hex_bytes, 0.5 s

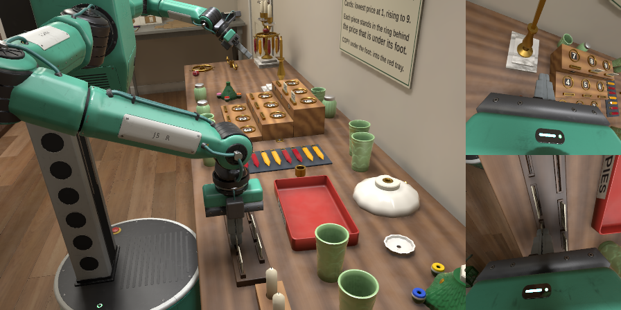R -27 512 634, 0 100 0, 99 0 12, 1. L 41 368 1604, 69 70 -16, 5 -27 -96, 0. Base. Camera 1313, -3 46 89, 100 6 0

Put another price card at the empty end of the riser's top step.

86382051F800800800FFF800800800800800800FF0800800800
